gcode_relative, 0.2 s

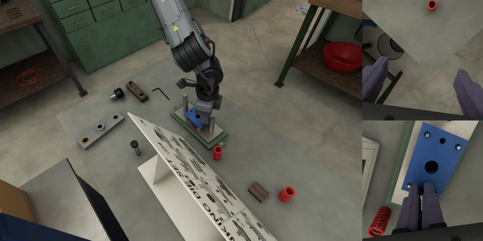R 209 -373 72, 0 1 -100, -97 25 0, 8. L 452 -8 308, 9 -13 -99, -97 20 -11, 94. Base. Camera 643 -398 627, -60 -9 -79, -8 100 -5

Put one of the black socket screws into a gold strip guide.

T1 G91 G1 X-0.2 Y0.5 Z-0.1 A-0.2 B-0.5 C-25.1 S0.0
